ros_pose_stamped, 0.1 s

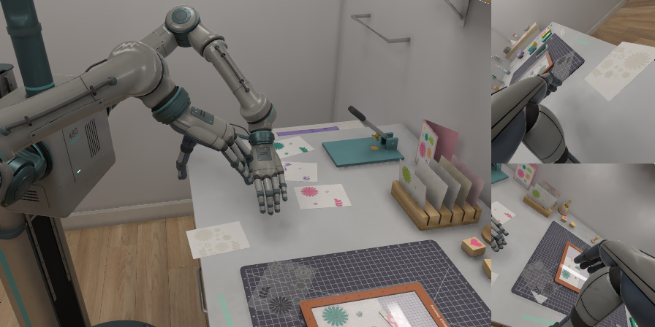R 493 -180 1070, 0 0 -100, 98 22 0, 93, tips 15 -10 122, 21 103 119, 4 105 123, -13 105 119, -28 101 98. L 520 92 822, 3 -8 -100, -33 94 -9, 93, tips 15 37 105, 22 -130 99, 4 -132 103, -12 -132 100, -32 -124 76. Camera 700 -842 1508, -19 83 -52, 98 21 -2
right_pose: {position: {x: 0.4932, y: -0.1804, z: 1.0703}, orientation: {x: -0.624, y: -0.781, z: 0.001, w: 0.002}}
right_gripper: {position: 0.0931}
right_thumb: {thumb_x: 0.0149, thumb_y: -0.0097, thumb_z: 0.1220}
right_index: {index_x: 0.0213, index_y: 0.1034, index_z: 0.1191}
right_middle: {middle_x: 0.0039, middle_y: 0.1051, middle_z: 0.1229}
right_ring: {ring_x: -0.0125, ring_y: 0.1054, ring_z: 0.1195}
right_little: {little_x: -0.0284, little_y: 0.1015, little_z: 0.0984}
left_pose: {position: {x: 0.5200, y: 0.0921, z: 0.8222}, orientation: {x: -0.170, y: 0.984, z: -0.044, w: 0.006}}
left_gripper: {position: 0.0931}
left_thumb: {thumb_x: 0.0147, thumb_y: 0.0372, thumb_z: 0.1049}
left_index: {index_x: 0.0216, index_y: -0.1304, index_z: 0.0991}
left_middle: {middle_x: 0.0038, middle_y: -0.1324, middle_z: 0.1030}
left_ring: {ring_x: -0.0123, ring_y: -0.1323, ring_z: 0.0996}
left_little: {little_x: -0.0320, little_y: -0.1242, little_z: 0.0763}

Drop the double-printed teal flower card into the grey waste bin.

right_pose: {position: {x: 0.4932, y: -0.1805, z: 1.0704}, orientation: {x: -0.624, y: -0.781, z: 0.001, w: 0.001}}
left_pose: {position: {x: 0.4736, y: 0.0749, z: 0.8072}, orientation: {x: -0.075, y: 0.997, z: 0.011, w: 0.001}}
left_gripper: {position: 0.0930}
left_thumb: {thumb_x: 0.0149, thumb_y: 0.0371, thumb_z: 0.1049}
left_index: {index_x: 0.0215, index_y: -0.1308, index_z: 0.0984}
left_middle: {middle_x: 0.0039, middle_y: -0.1321, middle_z: 0.1021}
left_ring: {ring_x: -0.0122, ring_y: -0.1324, ring_z: 0.0995}
left_little: {little_x: -0.0319, little_y: -0.1244, little_z: 0.0763}
